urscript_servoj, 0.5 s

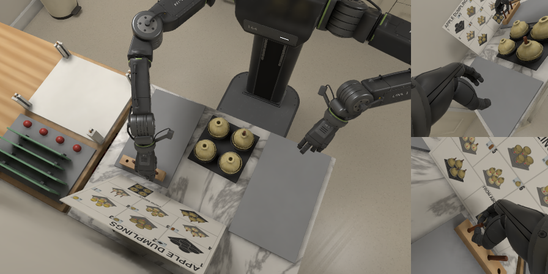R joints 92 27 -109 59 92 -39 14, 704 -167 67, 0 0 -100, 94 35 0, 0, tips 14 29 91, 15 47 92, 5 36 62, -8 34 55, -18 33 50. L joints 119 81 -115 134 73 -59 39, 434 254 162, 0 0 -100, -94 34 0, 39, tips 12 -13 105, 20 -65 106, 5 -65 106, -8 -34 56, -18 -33 50. Torso joints 657. Base. Camera 839 145 1017, -31 -20 -93, -44 90 -5
servoj([1.5988, 0.4779, -1.9091, 1.0222, 1.6111, -0.6762, 0.2481]) # right
rq_move(254) # right
set_thumb([0.014, 0.029, 0.091]) # right
set_index([0.015, 0.047, 0.092]) # right
set_middle([0.005, 0.036, 0.062]) # right
set_ring([-0.008, 0.034, 0.055]) # right
set_little([-0.018, 0.033, 0.050]) # right
servoj([2.0727, 1.4121, -2.0152, 2.3375, 1.2722, -1.0228, 0.6779]) # left
rq_move(130) # left
set_thumb([0.012, -0.013, 0.105]) # left
set_index([0.020, -0.065, 0.106]) # left
set_middle([0.005, -0.065, 0.106]) # left
set_ring([-0.008, -0.034, 0.056]) # left
set_little([-0.018, -0.033, 0.050]) # left
set_torso([0.657])
set_base([0.000, 0.000, 0.0000])

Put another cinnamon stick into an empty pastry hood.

servoj([1.7059, 0.5095, -1.8955, 1.1138, 1.6077, -0.7589, 0.3044]) # right
rq_move(253) # right
set_thumb([0.015, 0.034, 0.088]) # right
set_index([0.017, 0.043, 0.090]) # right
set_middle([0.005, 0.036, 0.058]) # right
set_ring([-0.008, 0.034, 0.052]) # right
set_little([-0.018, 0.033, 0.047]) # right
servoj([2.0721, 1.4131, -2.0157, 2.3384, 1.2708, -1.0223, 0.6781]) # left
rq_move(131) # left
set_thumb([0.013, -0.013, 0.105]) # left
set_little([-0.017, -0.033, 0.050]) # left
set_base([0.000, 0.000, -0.0001])
